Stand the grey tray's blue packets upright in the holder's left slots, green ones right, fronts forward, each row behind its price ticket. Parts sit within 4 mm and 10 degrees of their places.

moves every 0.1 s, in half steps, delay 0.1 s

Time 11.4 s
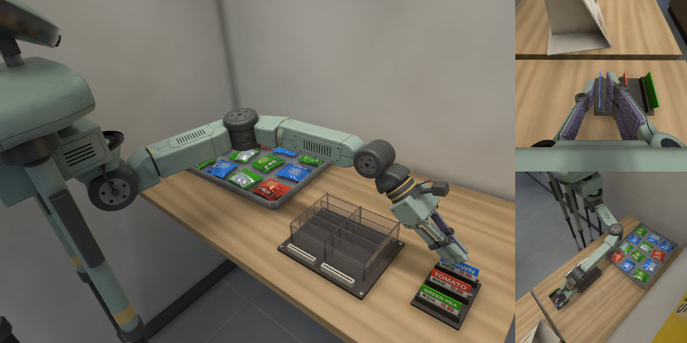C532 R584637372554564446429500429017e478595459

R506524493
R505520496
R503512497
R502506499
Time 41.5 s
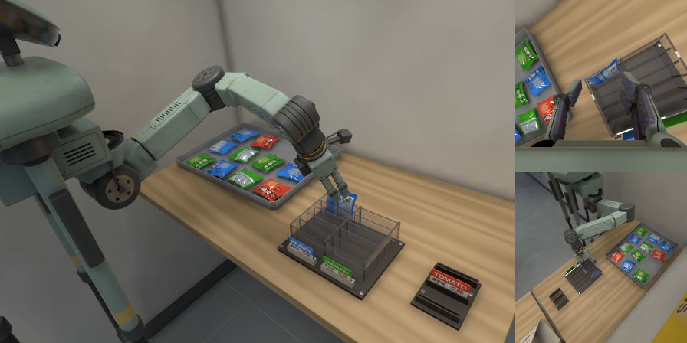C532 R530618419533589532524525406059e461569474

R517500515489564543500
R515502516487566538500
R517504515485570536500
R515510511481568532500
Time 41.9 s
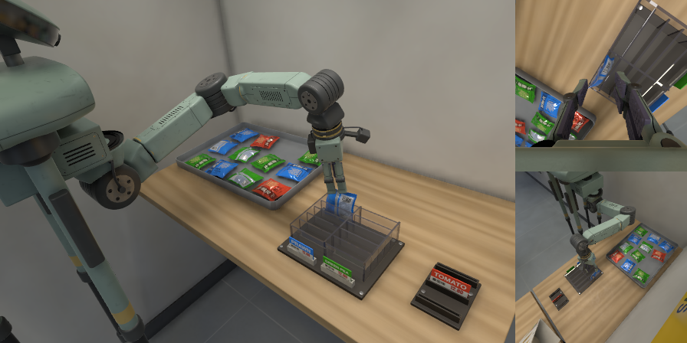C532 R534617422515598514471517406044e462574476

R512514508481566527500e511520495
R507518506487552516500e507506495
R503520501496538506500
R500528500500520500500
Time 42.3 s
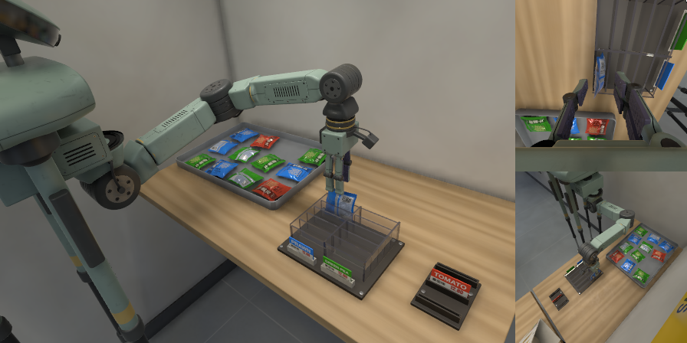C532 R536620423500600500434500425044e464578475

R500532500
R499536503
R500536500
R500528500
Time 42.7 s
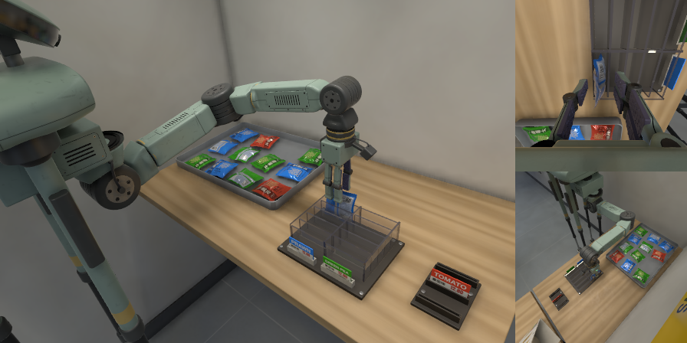C532 R536627423501600500429500429044e464581477

R500518500500500500464
hold
R500502500
hold
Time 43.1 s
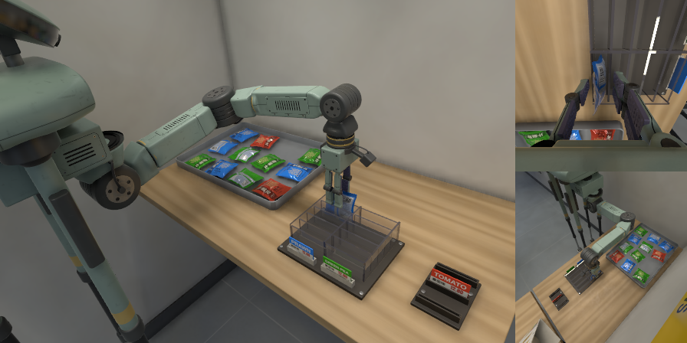C532 R536631423501600500429500429036e464583477

hold
hold
hold
R500500500500500500497
